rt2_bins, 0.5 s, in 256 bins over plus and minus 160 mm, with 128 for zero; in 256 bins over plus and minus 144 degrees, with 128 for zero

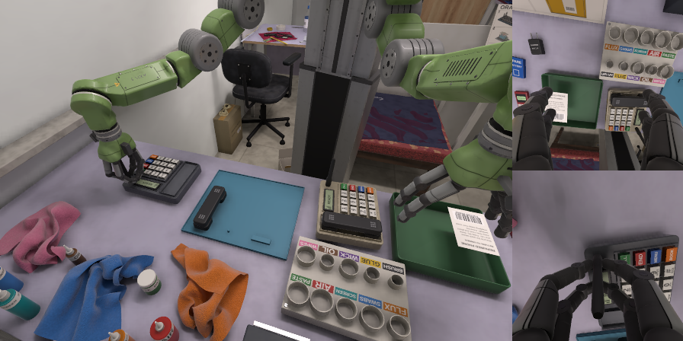R 609 -308 59, 0 0 -100, -98 -21 0, 9, tips 18 -12 146, 18 13 146, -18 4 145, -18 -5 145. L 393 430 217, 0 0 -100, 42 -91 0, 126, tips 18 74 147, 18 -74 147, -18 -74 147, -18 74 147. Base. Camera 805 339 579, -57 -47 -68, -61 79 -3

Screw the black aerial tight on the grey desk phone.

0 141 122 128 128 128 74 255 128 128 128 128 128 128 128 128 128 128 128 128 128 128 128 128 128 128 0 128 128 128 128 128 128 128 128 128 128 128 128 128 128 128
